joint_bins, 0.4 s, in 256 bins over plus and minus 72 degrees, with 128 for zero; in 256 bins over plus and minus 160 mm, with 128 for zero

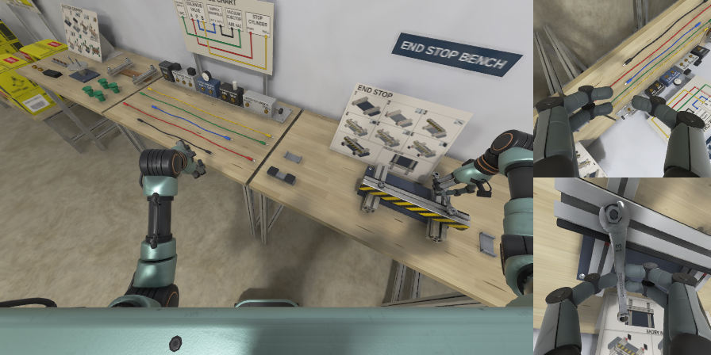R joints 30 48 55 46 -96 -107, 488 -611 970, 2 9 -100, 14 99 9, 7, tips 0 -14 130, 12 10 131, -12 10 131. L joints 8 2 115 0 -79 -149, 593 249 1037, 70 2 -72, 62 50 61, 23, tips 0 20 130, 12 -19 131, -12 -19 130. Torso joints 820. Base. Head 0 54. Camera 128 -2 1572, 58 0 -81, 0 -100 0

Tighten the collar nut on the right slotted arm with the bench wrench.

128 131 124 129 132 153 0 128 128 128 128 128 128 128 128 128 128 128 128 128 128 128 46 128 128 128 128 128 128 128 128 128 128 128 128 128 128 128
